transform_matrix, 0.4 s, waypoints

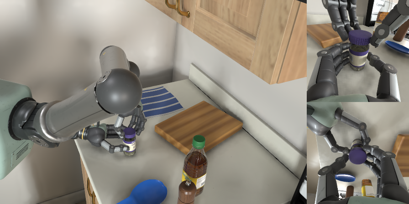R 286 -403 103, 0 -1 -100, 90 -44 0, 44, tips 0 -32 145, 23 21 147, 0 30 147, -23 21 147. L 286 -393 47, 18 -97 -15, -98 -18 0, 39, tips 0 30 145, 23 -27 147, 0 -27 147, -23 -27 147. Camera -509 -763 810, 79 27 -55, 34 -94 3
right matrix: 0.437 0.899 -0.004 0.286 0.899 -0.437 -0.012 -0.403 -0.012 0.002 -1.000 0.103; gripper: 0.044; thumb: 0.000 -0.032 0.145; index: 0.023 0.021 0.147; middle: 0.000 0.030 0.147; ring: -0.023 0.021 0.147
left matrix: 0.028 -0.984 0.178 0.286 -0.144 -0.180 -0.973 -0.393 0.989 0.002 -0.147 0.047; gripper: 0.039; thumb: 0.000 0.030 0.145; index: 0.023 -0.027 0.147; middle: 0.000 -0.027 0.147; ring: -0.023 -0.027 0.147

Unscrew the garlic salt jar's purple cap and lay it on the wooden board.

right matrix: 0.438 0.899 -0.004 0.286 0.899 -0.438 -0.012 -0.403 -0.012 0.001 -1.000 0.103; gripper: 0.027; thumb: 0.000 -0.016 0.141; index: 0.023 0.010 0.144; middle: 0.000 0.021 0.145; ring: -0.023 0.010 0.144
left matrix: 0.029 -0.984 0.178 0.286 -0.144 -0.181 -0.973 -0.393 0.989 0.002 -0.147 0.047; gripper: 0.024; thumb: 0.000 0.005 0.136; index: 0.023 -0.014 0.143; middle: 0.000 -0.015 0.143; ring: -0.023 -0.015 0.143
